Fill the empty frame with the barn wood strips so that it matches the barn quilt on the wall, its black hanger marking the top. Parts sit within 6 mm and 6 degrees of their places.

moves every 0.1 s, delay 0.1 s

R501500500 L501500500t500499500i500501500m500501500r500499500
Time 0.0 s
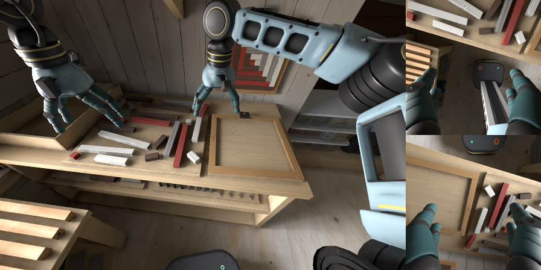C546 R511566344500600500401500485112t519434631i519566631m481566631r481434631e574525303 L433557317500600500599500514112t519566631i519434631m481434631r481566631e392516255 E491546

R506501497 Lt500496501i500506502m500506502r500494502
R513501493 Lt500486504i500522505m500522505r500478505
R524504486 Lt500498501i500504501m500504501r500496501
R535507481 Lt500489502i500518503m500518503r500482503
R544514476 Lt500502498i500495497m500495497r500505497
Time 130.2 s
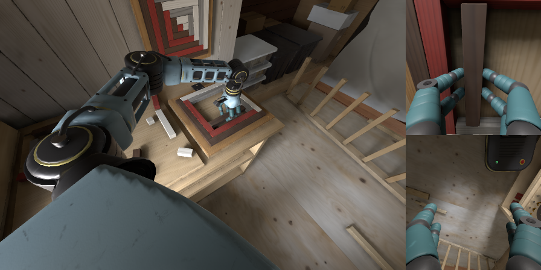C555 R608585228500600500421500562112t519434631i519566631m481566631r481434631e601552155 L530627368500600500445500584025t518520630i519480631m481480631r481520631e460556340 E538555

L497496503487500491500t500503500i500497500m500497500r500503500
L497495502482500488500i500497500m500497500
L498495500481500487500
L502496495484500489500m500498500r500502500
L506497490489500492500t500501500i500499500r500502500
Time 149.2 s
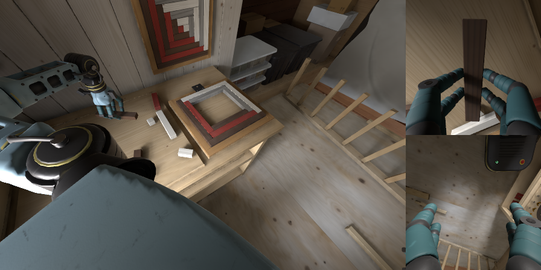C555 R608586228500600500421500562112t519434631i519566631m481566631r481434631e602552155 L407616362499600500509500600024t518520630i519480631m481480631r481520631e390548288 E538555

L573499510500520499500
L572499511500519499500
L572499511500519499500
L572500510500519499500
L572499510500519499500
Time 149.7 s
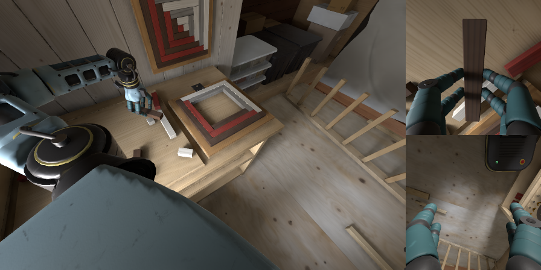C555 R608585228500600500421500562112t519434631i519566631m481566631r481434631e602552155 L439616367499600500538500592024t518520630i519480631m481480631r481520631e397549307 E538555

L572499510500519499500
L571499510500519499500
L571500510500519499500
L571500510500519499500
L571502510501519499500
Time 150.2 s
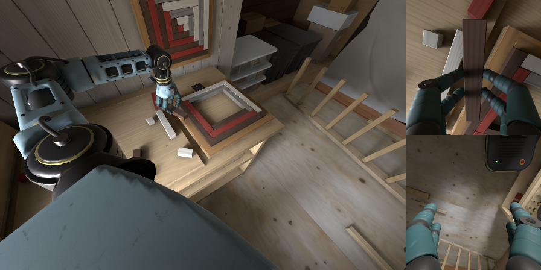C555 R608585228500600500421500562112t519434631i519566631m481566631r481434631e602552155 L469616371499600499562501578024t518520630i519480631m481480631r481520631e413552325 E538555

L571505510501519499500
L567507510501518500500e555504530
L559506508501516500500
L547504507501513499500
L535502505501509499500
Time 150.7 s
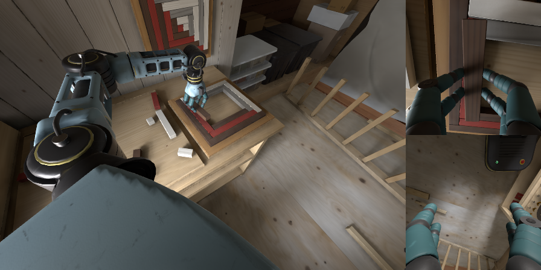C555 R608585228500600500421500562112t519434631i519566631m481566631r481434631e602552154 L497618375499600499580501560024t518520630i519480631m481480631r481520631e434553336 E538555

L522501504501506499500
L511500502
L504499501
hold
hold
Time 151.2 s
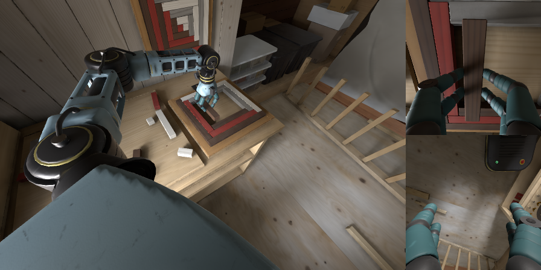C555 R608585228500600500421500562112t519434631i519566631m481566631r481434631e602552154 L505619376500600500584500554024t518520630i519480631m481480631r481520631e439554338 E538555

L499499499
L499500499
L499504499500499500500
L499509499t500489497m500520492
L499513499
L499514499
L500514499
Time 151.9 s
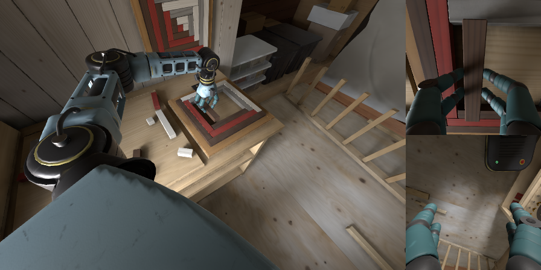C555 R608585228500600500421500562112t519434631i519566631m481566631r481434631e602552154 L504622376500600500584500555024t518520631i519480631m481480631r481520631e439555338 E538555

L500513499
L500511499
L499510499
hold
hold
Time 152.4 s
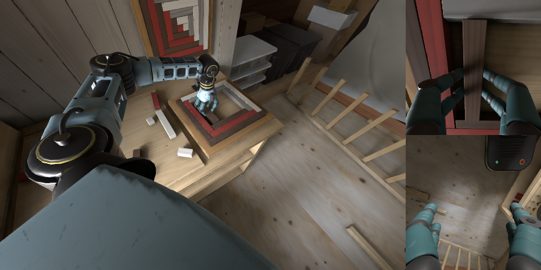C555 R608585228500600500421500562112t519434631i519566631m481566631r481434631e602552154 L505627376500600500584500555024t518520631i519480631m481480631r481520631e440557338 E538555

L499500500
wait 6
L499500499
hold
hold
L500500500t500491497i500515494m500515494r500485495
L501500501500499501500t500497499i500505498m500505498r500495498
L501499502496499507500t500501500i500499500m500499500r500501500
L502497502492500513500t500503500i500497500m500497500r500503500
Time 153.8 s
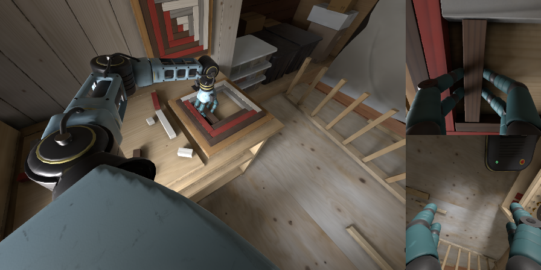C555 R608585228500600500421500562112t519434631i519566631m481566631r481434631e602552155 L505628376499600500584501555025t518521631i519479631m481479631r481520631e440557338 E538555

L502495501488500518500t500504500i500497500m500497500r500504500
L501494499487500520500
L496495496489500516500t500501500
L490496493493500511500t500501500i500498500m500499500r500502500
L486497491497500506500m500499500r500501500
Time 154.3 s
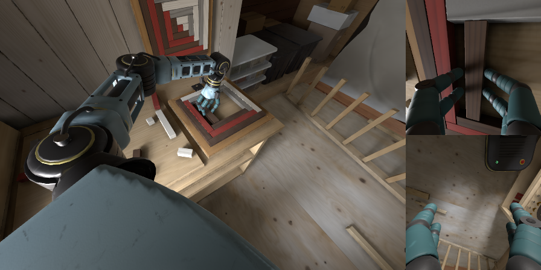C555 R608585228500600500421500562112t519434631i519566631m481566631r481434631e601552154 L504626376478596485580527553033t518525631i519476631m481476631r481524631e456557340 E538555

L485498490
L489499492
L492500494
hold
hold
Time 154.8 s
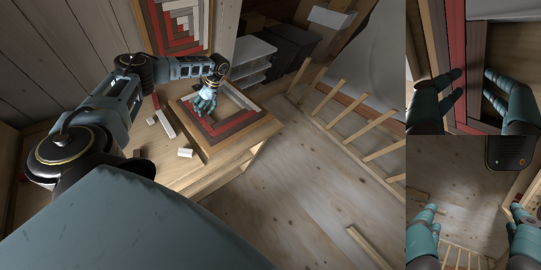C555 R608585228500600500421500562112t519434631i519566631m481566631r481434631e602552154 L500626373473595483579532553035t518526631i519474631m481475631r481525631e453557340 E538555

hold
Lt500499500
hold
L499499500
L501498501
L502494501t500498500
L502488501
L500483500502500497500t500499500
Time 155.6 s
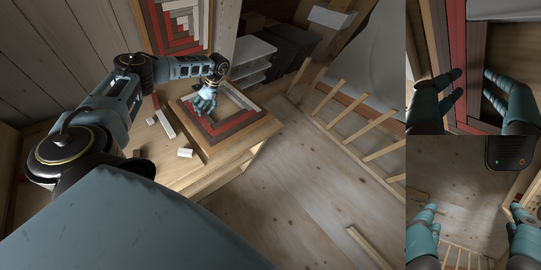C555 R608585228500600500421500562112t519434631i519566631m481566631r481434631e601552154 L500625373473595483579532552034t518525631i519474631m481475631r481526631e453557340 E538555

L499483499504500493500t500501500
L498484499507500489500
L497484499509500486500
L497484499510500485500
L498485498509500485500
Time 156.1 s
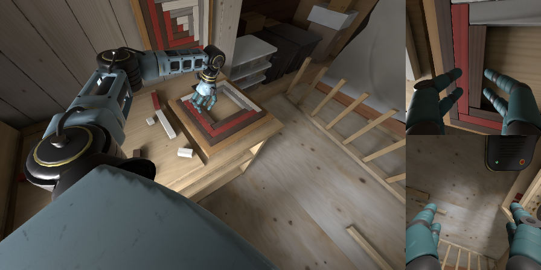C555 R608585228500600500421500562112t519434631i519566631m481566631r481434631e601552154 L500618373485598491582518554035t518525631i519474631m481475631r481526631e445554339 E538555

L499488498507500488500
L499491498505500491500
L499494499503500494500
hold
hold
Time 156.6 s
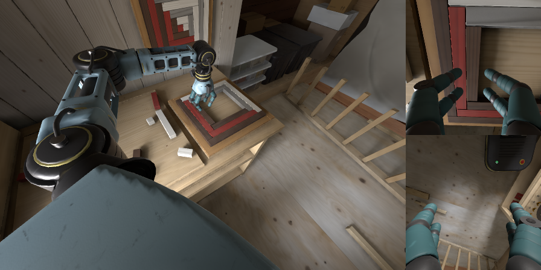C555 R608585228500600500421500562112t519434631i519566631m481566631r481434631e602552155 L500614373500600500583500555035t518525631i519474631m481475631r481526631e433553336 E538555

hold
hold
B502497506
B507491515
B513485527
B518479538
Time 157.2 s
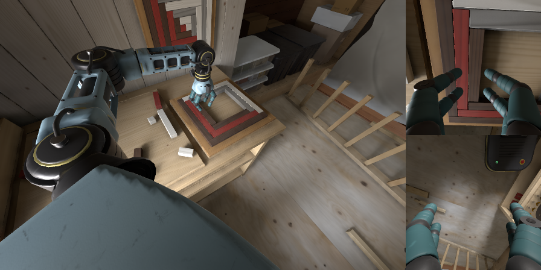C555 R609585228500600500421500562112t519434631i519566631m481566631r481434631e601552154 L501614373500600500583500555035t518525631i519474631m481475631r481526631e435553337 E538555

B522473548
B527468558
B531464566
B535460573
B537457578
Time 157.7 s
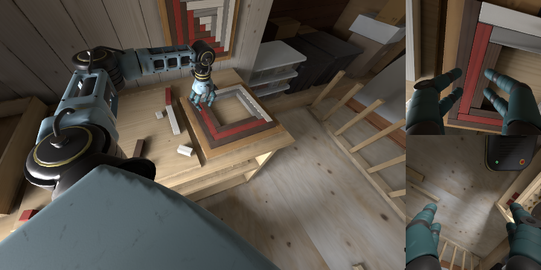C555 R609585228500600500421500562112t519434631i519566631m481566631r481434631e602552155 L500614374500600500583500555035t518525631i519474631m481475631r481526631e434553337 E538555

B539456582
B541455584
B541454584
B540455583
L502500500 B539457580
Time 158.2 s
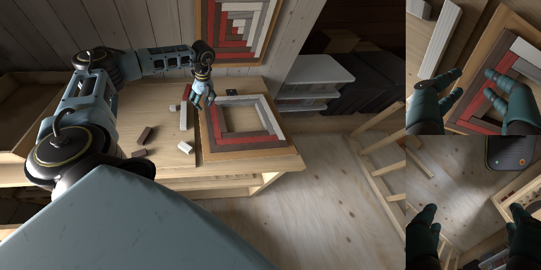C555 R609585228500600500421500562112t519434631i519566631m481566631r481434631e598552152 L501614374500600500583500555035t518525631i519474631m481475631r481526631e435553338 E538555

B537459576
B533462570
B529466562
B525470554
B521475544
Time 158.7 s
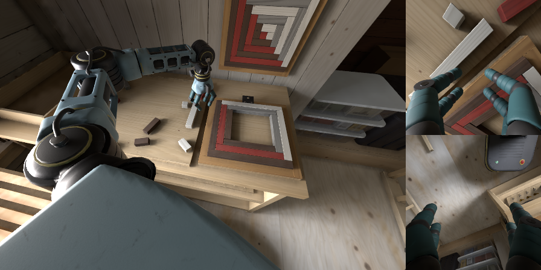C555 R608585227500600500421500562112t519434631i519566631m481566631r481434631e598552152 L500614373500600500583500555035t518525631i519474631m481475631r481526631e433553337 E538555

B515481534
B510488522
B505494511
hold
hold
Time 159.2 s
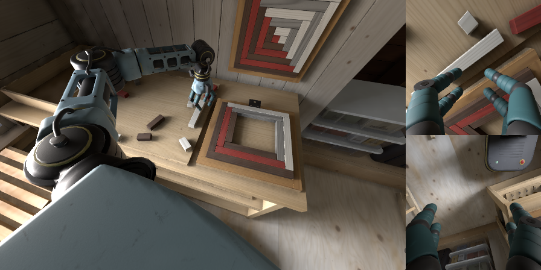C555 R608585228500600500421500562112t519434631i519566631m481566631r481434631e601552154 L500614373500600500583500555035t518525631i519474631m481475631r481526631e433553336 E538555

hold
hold
hold
hold
hold
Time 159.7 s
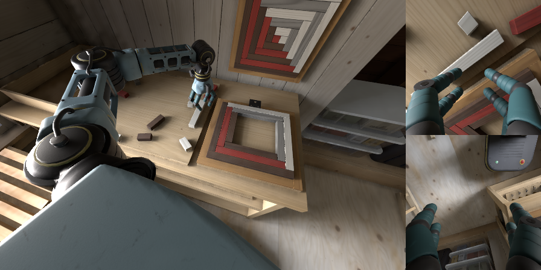C555 R608585228500600500421500562112t519434631i519566631m481566631r481434631e602552155 L500614373500600500583500555035t518525631i519474631m481475631r481526631e433553336 E538555

L499499499500503500500t500503500i500498500m500497500r500502500
L498499499500506500500
L498499500500510500500i500498500r500502500
L497500500500514500500
L496500501500517500500
L495500501500520500500
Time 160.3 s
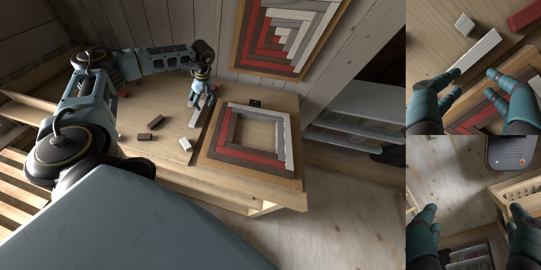C555 R608585228500600500421500562112t519434631i519566631m481566631r481434631e602552155 L500614373500600500589500545040t518528631i519472631m481472631r481528631e433553336 E538555

L494499501500521500500
L494499500500522500500
L494499500500522500500
L494500501500522500500
L494502501500522499500
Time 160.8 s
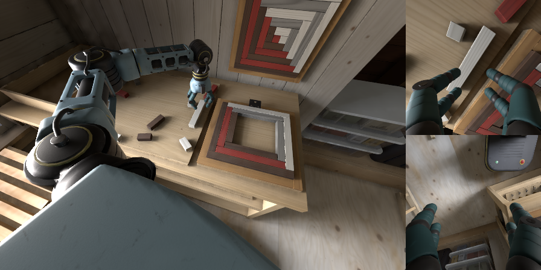C555 R608585228500600500421500562112t519434631i519566631m481566631r481434631e602552155 L497614374499600500599501516040t518528631i519472631m481472631r481528631e432553336 E538555

L494504501500522499500
L494506501500522499500
L494507501501522500500
L494507501501519500500
L494506500500517500500
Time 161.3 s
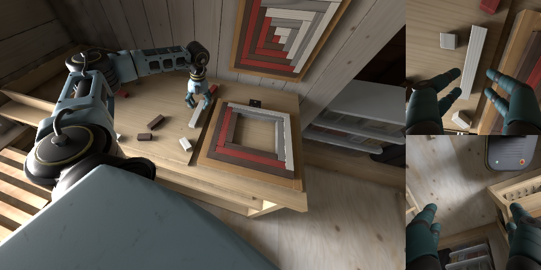C555 R608585228500600500421500562112t519434631i519566631m481566631r481434631e602552155 L495616375500600500599500487040t518528631i519472631m481472631r481528631e430553335 E538555

L495504500500512500500
L497502500500509500500
L498500500500505500500
hold
hold
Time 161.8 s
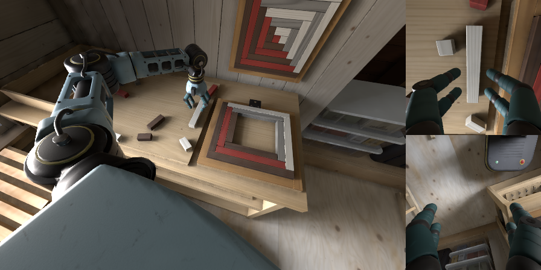C555 R608585228500600500421500562112t519434631i519566631m481566631r481434631e602552155 L494618375500600500595500469040t518528631i519472631m481472631r481528631e429554335 E538555

hold
L500508499
L500516499
L500522499
L499522500
